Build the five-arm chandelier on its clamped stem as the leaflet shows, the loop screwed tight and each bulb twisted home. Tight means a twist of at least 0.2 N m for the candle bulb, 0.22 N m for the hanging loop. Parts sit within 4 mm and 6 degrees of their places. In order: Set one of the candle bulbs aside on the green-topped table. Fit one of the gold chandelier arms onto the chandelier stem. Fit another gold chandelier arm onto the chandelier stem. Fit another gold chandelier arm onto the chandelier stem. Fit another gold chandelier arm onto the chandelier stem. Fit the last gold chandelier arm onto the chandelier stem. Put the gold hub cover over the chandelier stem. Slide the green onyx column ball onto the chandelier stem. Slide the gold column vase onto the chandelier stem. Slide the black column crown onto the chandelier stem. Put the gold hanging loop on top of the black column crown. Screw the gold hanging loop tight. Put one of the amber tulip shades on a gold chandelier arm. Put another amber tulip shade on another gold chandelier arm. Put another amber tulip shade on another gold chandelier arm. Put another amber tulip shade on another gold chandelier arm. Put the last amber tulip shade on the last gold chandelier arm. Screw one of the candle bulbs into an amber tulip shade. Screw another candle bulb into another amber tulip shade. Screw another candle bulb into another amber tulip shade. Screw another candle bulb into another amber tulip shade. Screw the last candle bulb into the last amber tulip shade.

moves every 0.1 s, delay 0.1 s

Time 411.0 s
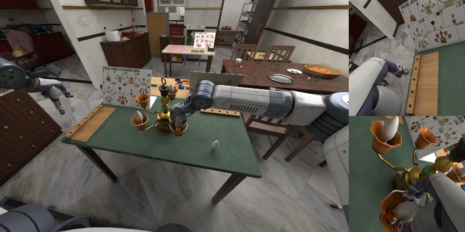C542 R506599346502600496445504584026t514526624i523567625m505568625r490543556l478542550e596544299 L383573351497600508534509406096t515510624i524399626m506396625r490460566l478461559e362559254 E511542

R500502500500540500500t503531488i498484495
R500502500500539500500
R500502500500539500500e471494511
R500502500499540499500t506530489i498485495m500484494
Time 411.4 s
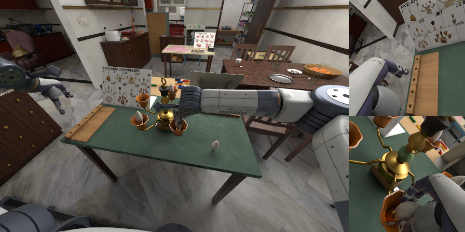C542 R505599346498600496498504600026t511527623i524567625m506569625r490543556l478542550e588542302 L384573351497600508534509406096t515510624i524399626m506396625r490460566l478461559e363559253 E511542

R501502501499539499500
R501502500499532499500t510529490i498486496e472499508
R501502500500523500500i498487496
R501502500500513500500t513528491
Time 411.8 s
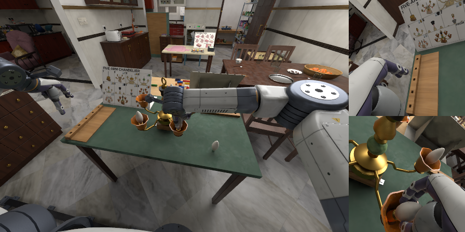C542 R505600346497600497539504592025t507527623i525565625m507570625r490543556l478542550e579541305 L384573351497600508534508406096t515510624i524399626m506396625r490460566l478461559e363559253 E511542

Rt515527491i497489497
R502501499499503499500t517526492i497490497m499484494
Rt517525492i496491497
Rt518525492m498485494
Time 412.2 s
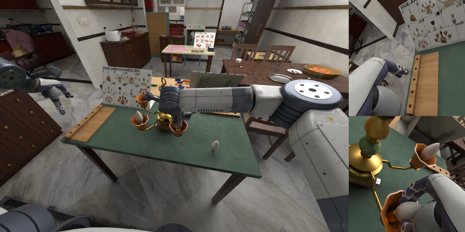C542 R505600346497600497546504589025t508527623i525565625m507570625r490543556l478542550e576541305 L384573351497600508534508406096t515510624i524399626m506396625r490460566l478461559e363559253 E511542

R502502499500501500500t513519495i498493498m498488496
Rt503507499i500497499m500496499
R502501499t498499500i501501500m501501500
Rt498497500i500503500m501503500
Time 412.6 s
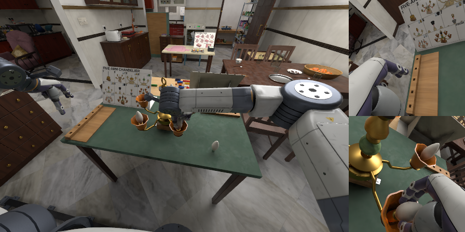C542 R505600346497600497546504589028t509525624i526566625m507571626r490543556l478542550e576541306 L384573351497600508534508406096t515510624i524399626m506396625r490460566l478461559e363559253 E511542

Rt498496499i500505500m500505500
Rt502490500i500511500m500509500r500499502l500499503
Rt505492501i498510501m499504500r500498506
Rt506496501i498505501r500499504l501498506
